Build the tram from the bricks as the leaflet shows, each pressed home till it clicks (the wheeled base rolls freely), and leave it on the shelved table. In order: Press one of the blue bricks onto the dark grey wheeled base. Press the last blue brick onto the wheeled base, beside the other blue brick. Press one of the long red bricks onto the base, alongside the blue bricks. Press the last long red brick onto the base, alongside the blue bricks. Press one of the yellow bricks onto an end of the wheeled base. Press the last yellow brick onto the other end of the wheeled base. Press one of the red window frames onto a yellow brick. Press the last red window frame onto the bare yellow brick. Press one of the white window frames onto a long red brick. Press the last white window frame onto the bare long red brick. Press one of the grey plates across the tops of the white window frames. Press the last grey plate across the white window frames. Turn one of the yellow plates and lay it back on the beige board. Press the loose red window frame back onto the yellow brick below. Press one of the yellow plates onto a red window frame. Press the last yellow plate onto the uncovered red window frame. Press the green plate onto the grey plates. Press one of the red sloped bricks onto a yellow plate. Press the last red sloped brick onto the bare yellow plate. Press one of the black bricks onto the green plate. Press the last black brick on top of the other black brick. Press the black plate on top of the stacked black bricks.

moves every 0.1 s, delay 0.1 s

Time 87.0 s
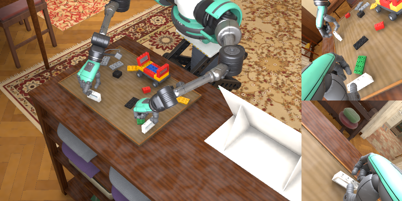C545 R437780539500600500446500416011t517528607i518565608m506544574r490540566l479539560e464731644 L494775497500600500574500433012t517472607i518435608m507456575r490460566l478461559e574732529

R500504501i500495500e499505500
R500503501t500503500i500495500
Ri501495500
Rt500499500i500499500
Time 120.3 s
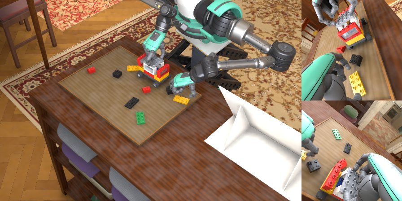C545 R504764569505600497431501428036t516512612i515581612m507545563r490543556l478542551e462714653 L531780537500600500589500455040t515491616i515415617m506457574r490459566l478461559e630744549

R500511500
R500511500m500500499
R499512500
R499512500t501526494
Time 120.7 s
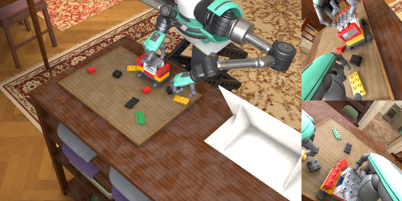C545 R504765569505600496431501428036t516512611i516581612m507545563r489543556l478542551e462715653 L531780537500600500589500455040t515491616i515415617m506457574r490459566l478461559e630744549

R499513500
R500512500
R500509500
R500506500
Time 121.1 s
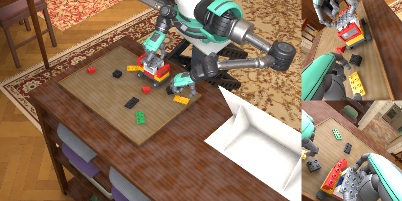C545 R504765569505600496431501428036t516512611i516581612m507545562r489543556l478542551e462715653 L531780537500600500589500455040t515491616i515415617m506457574r490459566l478461559e630744549

R500505500
hold
hold
R500503500t500514498i501487497 L500509499
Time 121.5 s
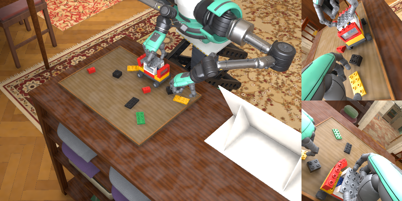C545 R504765569505600497431501428036t516512612i516581612m507545562r489543556l478542551e462715653 L531780537500600500589500455040t515491616i515415617m506457574r490459566l478461559e630744549

R500501500t500499500i500499500 L501517499
R500501500t500499502i500501502 L501517499
R500500500t500499501i500500501 L500514500
R500498501t500499502i500502502 L500509500
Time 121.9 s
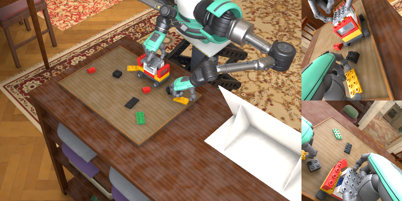C545 R504765569505600497431501428037t516511613i516581613m507545562r489543556l478542551e462715653 L531785537500600500589500455040t515491616i515415617m506457574r490459566l478461559e630744549

R500497501t500498503i500502503 L500505500t500498497i500503496
R500495500t500498504i500504505m500499505r500499504l500499503 L500506500t500495493i500505493
R500492499t499499502i499503503m500498507e503492502 L500506500t500496494i500500501
R500489500t499499502m500498507r501497504l501497504 Lt500497502i500503502
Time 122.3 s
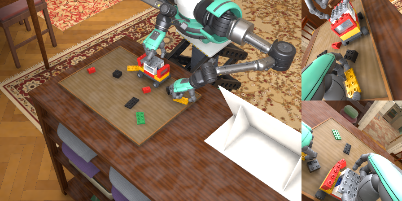C545 R504763569505600497431502428041t516509616i516585618m507544565r490542558l478541553e462714653 L531787537500600500589500455036t515488611i515417612m506457574r490459566l478461559e630744549

R501489501m500500506r500499505l501499504 Lt500498504i501506502m501500498r500500498l501499498
R500494500m500501505l501499504 L500504500t500498504i501507500m501500497r500500497
Rr500501503 L500506500500500500500m500500497l501500497
Rr500500502l500500502 Lt500497502m500500497r500500497l500500498
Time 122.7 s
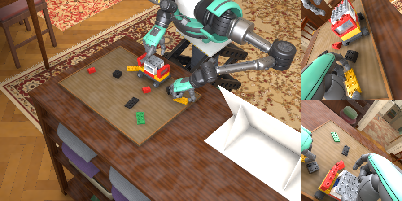C545 R504759570505600497431501428041t515508618i515585618m507543574r490541564l479539558e463712654 L531787537500600500589500455035t515488613i515418615m506457571r490459563l479460557e630743549

Rr500500502 Li500504500
hold
L501507499m500499498l500499499
Lt501496500i501505499r500499499
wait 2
R499502498
